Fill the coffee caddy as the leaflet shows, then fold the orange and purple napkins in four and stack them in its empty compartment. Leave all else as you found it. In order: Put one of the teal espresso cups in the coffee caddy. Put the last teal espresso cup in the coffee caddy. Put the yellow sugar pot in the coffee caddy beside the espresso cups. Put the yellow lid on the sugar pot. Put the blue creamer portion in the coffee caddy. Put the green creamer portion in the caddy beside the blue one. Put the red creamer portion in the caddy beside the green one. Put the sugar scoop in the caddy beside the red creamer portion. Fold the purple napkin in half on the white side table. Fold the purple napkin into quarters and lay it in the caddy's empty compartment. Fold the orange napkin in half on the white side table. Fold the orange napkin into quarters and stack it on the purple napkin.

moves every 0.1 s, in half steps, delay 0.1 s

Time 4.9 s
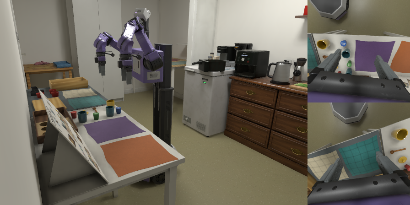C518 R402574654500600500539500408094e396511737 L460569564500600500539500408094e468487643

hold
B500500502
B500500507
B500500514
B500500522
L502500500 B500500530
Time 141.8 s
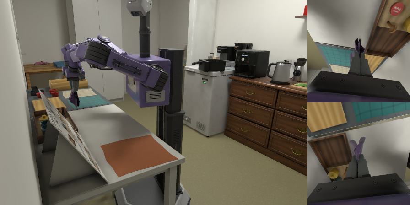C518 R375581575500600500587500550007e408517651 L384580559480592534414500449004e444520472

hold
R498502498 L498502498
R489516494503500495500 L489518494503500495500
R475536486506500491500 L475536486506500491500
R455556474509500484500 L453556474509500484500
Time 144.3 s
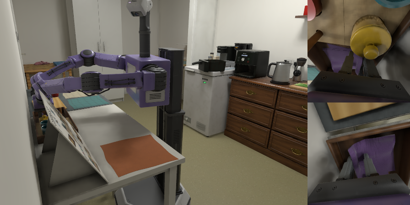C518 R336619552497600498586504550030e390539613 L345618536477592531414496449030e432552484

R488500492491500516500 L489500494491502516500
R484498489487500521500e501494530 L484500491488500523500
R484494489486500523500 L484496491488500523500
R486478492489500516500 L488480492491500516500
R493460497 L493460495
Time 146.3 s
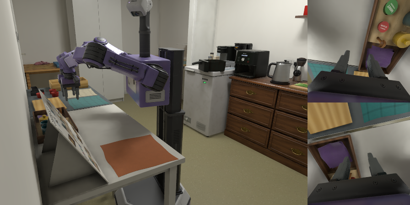C518 R369593574499600500586501550050e404520649 L383592551495600508414500449050e439521484

R521502517
hold
hold
hold
R502500500
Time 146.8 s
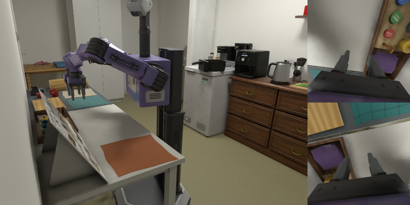C518 R375593578500600500586500550050e407520654 L390593553499600500414499449050e439518488

hold
B499500501
B495500508
B487500521
L504498497 B478499535
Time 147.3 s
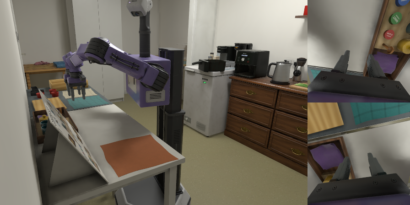C518 R375593577500600500586500551050e407520653 L390593552500600500415500448050e441518488

R506496497 B469499545
B462499552
B458498560
B456498567
R500500498 L500500498 B456498567
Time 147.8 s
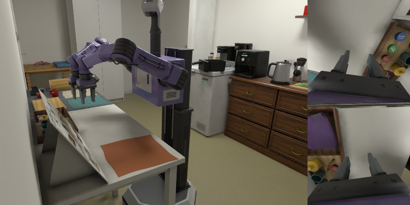C518 R391593560500600500574500567050e407520640 L411593538500600500426500432050e473518485

B459498564
B463499558
B469499548
B477500536
B487500522
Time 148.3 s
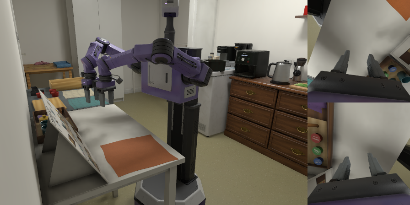C518 R414593544500600500556500583050e411520626 L439593528499600500444499417050e511518490

R496502501 L496502501
L494502501
hold
R500500502
hold
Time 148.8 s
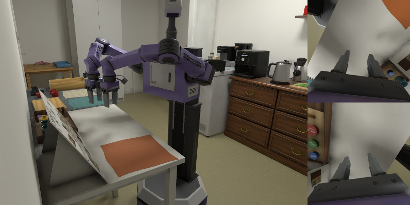C518 R417593543500600500554500584050e412520625 L442593527500600500447500415050e516518492

hold
hold
hold
hold
hold
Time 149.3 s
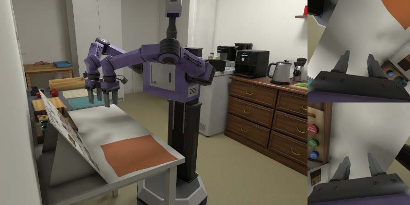C518 R418593543500600500553500585050e411520624 L443593527500600500447500415050e517518492

R512502490500504500500 L511502482500504500500
R522508476500508500500 L521508460500508500500
R539514456500512500500 L540514426500512500500
R551520442500516500500 L555522399500518500500e563514430
R563522430500520500500 L564526383500520500500e577522421
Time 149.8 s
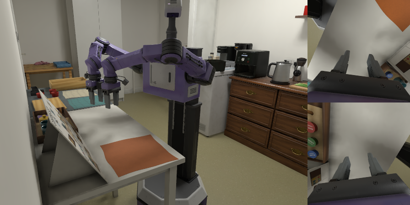C518 R421594540500600500556500583050e412519620 L445594522500600499444499417050e520518489

R568526425500522500500 L567528376500522500500e584528422
R571528422500522500500 L569528376500522500500e587530430
R573530420498522500500 L569528376500524498500e588532437
R573530420498524500500 L569528376500524498500e586532446
R573530420498524500500 L569528374500524498500e587536452
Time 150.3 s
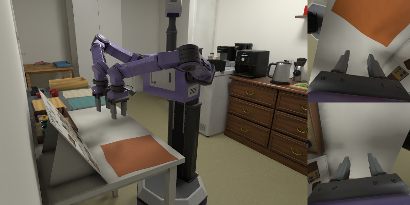C518 R434599525500600501568499574050e416515601 L459599497499600500432500426050e537523473

R573528420498524500500 L569528374500522500500e586538458
R573528420498524500500 L569530374500522500500e583538465
R573528420500524500500 L569530376500522500500e578538472
R573528420500524500500 L569528376498522498500e573538477
R573528420498522500500 L569528374498522498500
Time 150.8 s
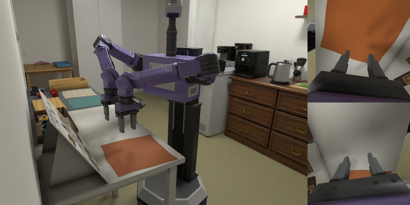C518 R448605508500600501579500561050e425516581 L472605472499600501421500438050e554531465

R573528420498522500500 L569528374498522500500
R569528423498522500500e560534426 L569528374500524500500
R564526428498522500500 L568528378500522500500
R554522440498518498500 L557524396500520498500
R541518454498514498500 L543520421498514498500
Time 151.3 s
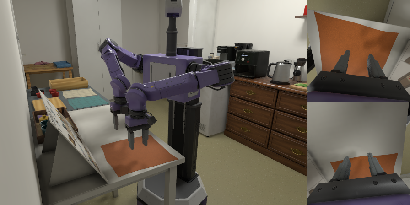C518 R463611492499600501588500548050e437522564 L486611446500600501412500452050e567538462

R524512473 L526512453
L512506477498504500500
L505500493
hold
hold
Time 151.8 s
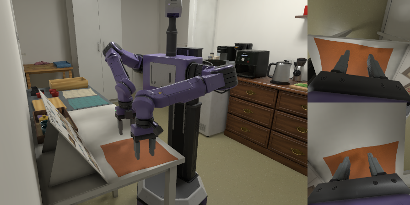C518 R468614487500600500591500542050e443525559 L492614435500600500409500458050e569540461

hold
R500518500500494500500 L511518504500494500500
R502538502500490500500 L521536506500490500500e518516499
R502552502500488500500 L524552508500488500500e520522498
R502552500 L517556505e512524498
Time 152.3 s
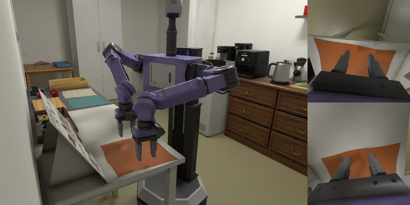C518 R468617487500600500589500545050e442526558 L494617436500600500411500455050e571541461

R500542500 L509546503e502520498
R500530500 L502534502
R498518502
R500508500 L500508502
hold
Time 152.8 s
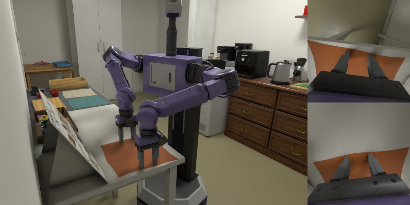C518 R468624487500600500588500547050e443531557 L495624437500600500412500453050e572545461

R500504500
hold
R500504500500500500490 L500504500500500500490
R500504500500500500490 L500504500500500500490
R500504500502500500490 L500504500500500500490
hold
